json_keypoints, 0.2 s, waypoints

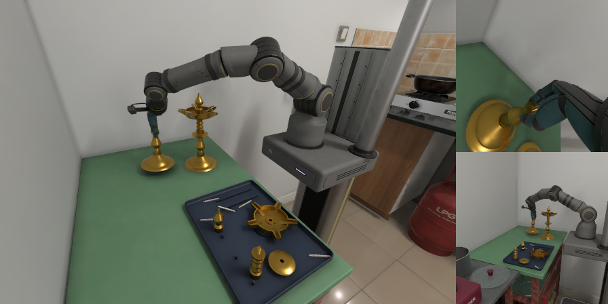R 553 -259 152, 0 0 -100, -6 -100 0, 12, tips 13 26 104, 16 51 105, 4 49 105. Base. Camera 664 483 467, -44 -76 -48, -88 48 4
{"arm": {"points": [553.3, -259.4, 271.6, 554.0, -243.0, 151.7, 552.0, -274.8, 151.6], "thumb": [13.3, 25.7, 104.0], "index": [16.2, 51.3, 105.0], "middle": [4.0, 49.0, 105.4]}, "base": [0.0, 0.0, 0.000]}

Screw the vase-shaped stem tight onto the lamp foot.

{"arm": {"points": [553.8, -252.7, 275.8, 553.5, -241.7, 155.9, 553.2, -261.7, 155.7], "thumb": [14.9, 49.6, 94.4], "index": [16.5, 33.4, 97.2], "middle": [4.3, 39.3, 100.4]}, "base": [0.2, -0.1, 0.000]}
